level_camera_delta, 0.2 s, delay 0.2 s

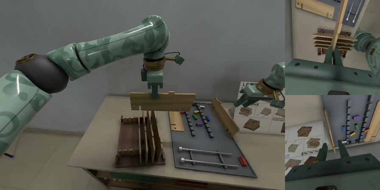R 507 358 364, 0 97 24, -100 -2 5, 34. L 50 254 311, 9 100 0, -5 1 -100, 5. Base. Head 0 39. Camera 1339, 0 63 78, 100 0 0

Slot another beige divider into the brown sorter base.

R505502501499503499500 L468500486487437497495 B500500500
